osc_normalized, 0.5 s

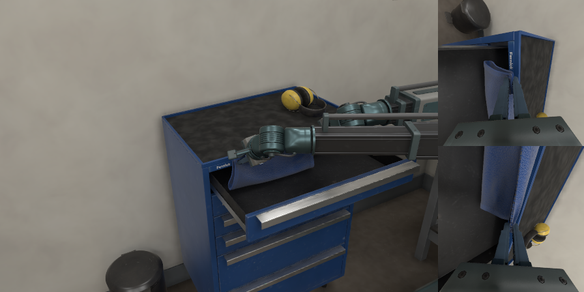R 441 -433 985, -13 -77 -63, 15 -64 76, 6. L 731 -433 985, 1 -78 -62, 7 -62 78, 7. Camera 1172 467 1568, -34 -82 -47, -91 41 -6

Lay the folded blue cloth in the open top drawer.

[-0.003, 0.327, -0.332, 0.568, -0.057, -0.038, 0.89, -0.001, 0.319, -0.333, 0.558, 0.002, 0.002, 0.82]
